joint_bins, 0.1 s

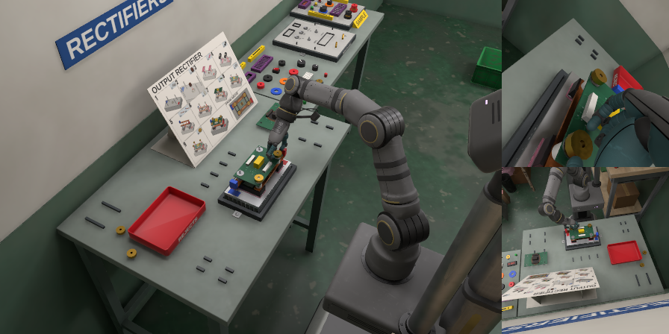R joints 37 30 13 78 29 84 -112, 475 -115 105, 0 -1 -100, 17 99 -1, 20, tips 14 17 90, 14 63 91, 5 36 62. Torso joints 420. Base. Camera 65 777 1032, 35 -62 -71, -87 -49 0

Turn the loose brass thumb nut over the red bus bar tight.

120 139 132 110 108 148 100 64 128 128 128 128 128 128 128 128 128 128 128 128 128
